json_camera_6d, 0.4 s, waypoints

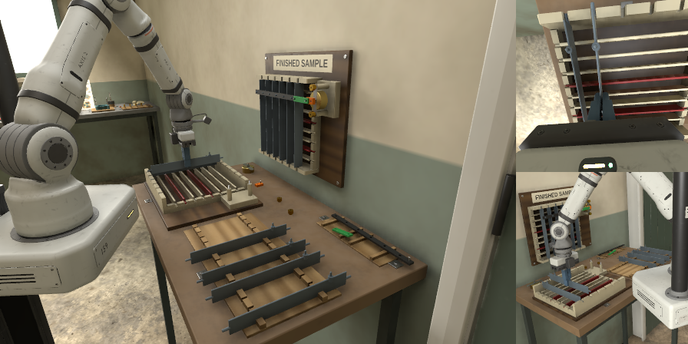R -251 -31 1125, 4 94 35, 47 29 -83, 2. Base. Camera 423, -3 -94 -34
{"arm": {"position": [-0.251, -0.031, 1.125], "rotation": [0.883, -0.192, 0.428, 0.468, 0.293, -0.834], "gripper": 0.002}, "base": [0.000, 0.000, 0.000]}

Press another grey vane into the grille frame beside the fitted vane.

{"arm": {"position": [-0.250, -0.020, 1.130], "rotation": [0.883, -0.193, 0.428, 0.468, 0.293, -0.834], "gripper": 0.000}, "base": [0.000, 0.000, 0.000]}
